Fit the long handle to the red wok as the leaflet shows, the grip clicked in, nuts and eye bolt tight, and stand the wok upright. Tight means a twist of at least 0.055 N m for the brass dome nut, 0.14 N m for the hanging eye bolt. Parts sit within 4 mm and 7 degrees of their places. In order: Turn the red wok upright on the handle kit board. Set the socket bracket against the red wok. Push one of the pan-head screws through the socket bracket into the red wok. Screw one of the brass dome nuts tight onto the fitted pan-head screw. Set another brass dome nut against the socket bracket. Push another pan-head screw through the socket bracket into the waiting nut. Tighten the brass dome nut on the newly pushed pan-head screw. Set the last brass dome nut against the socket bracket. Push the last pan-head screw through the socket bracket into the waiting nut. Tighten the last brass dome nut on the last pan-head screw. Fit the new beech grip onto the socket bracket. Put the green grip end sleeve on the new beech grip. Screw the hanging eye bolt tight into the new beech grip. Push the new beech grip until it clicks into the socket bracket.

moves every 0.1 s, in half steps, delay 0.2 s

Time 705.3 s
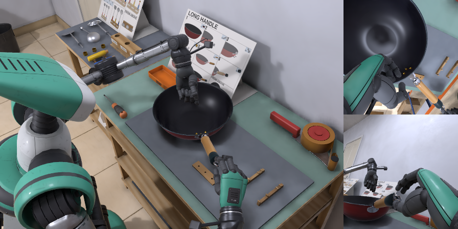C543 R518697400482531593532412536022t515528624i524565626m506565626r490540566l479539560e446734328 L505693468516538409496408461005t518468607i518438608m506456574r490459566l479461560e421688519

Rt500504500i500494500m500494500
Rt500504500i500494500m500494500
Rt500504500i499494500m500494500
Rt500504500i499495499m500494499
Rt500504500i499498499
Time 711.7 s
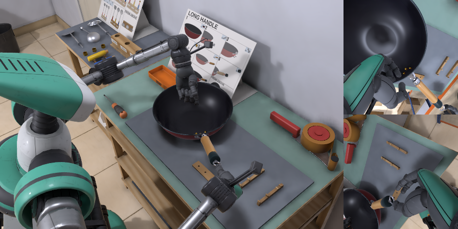C543 R520696394482531593566574488024t515528624i523566626m506567625r490540566l478539559e446676296 L505693468516537409496408461005t518468607i518438608m506456574r490459566l479461560e421688519

R499500496520470407500e456592494
R499498496520470410500e470610512
R499498499518470411500
R500502497518472414500
R499500499520470410500
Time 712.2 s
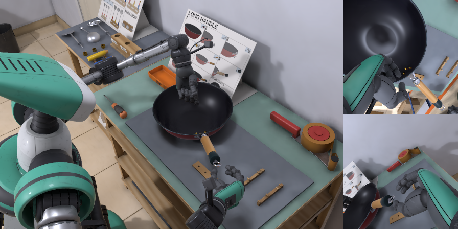C543 R520695394482532593598505518024t515528624i523566626m506567625r490540566l478539559e437697295 L505693468516537409496408461005t518468607i518438608m506456574r490459566l479461560e421688519

R496500501520468404500
R496500501520466402500
R496500501520468404500
R497500500515478437500
hold
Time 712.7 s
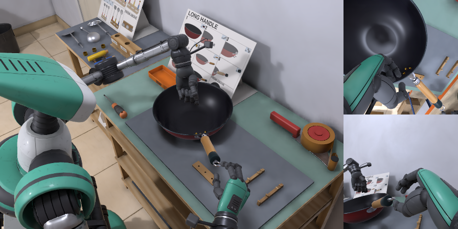C543 R519695393482532593559428536024t515528624i523566626m506567625r490540566l478539559e441730319 L505693468516538409496408461005t518468607i518438608m506456574r490459566l479461560e421688519

R500500497499498496500
hold
R500500500500500500500
hold
R499500501
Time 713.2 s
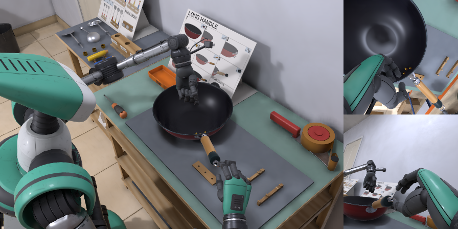C543 R519695394482532593532412536024t515528624i523566626m506567625r490540566l478539559e447733327 L505693468516538409496408461005t518468607i518438608m506456574r490459566l479461560e421688519

R495504513502498490500
R491510528503494480500
R492512532
R494510525502498496500e500502508
R495504513
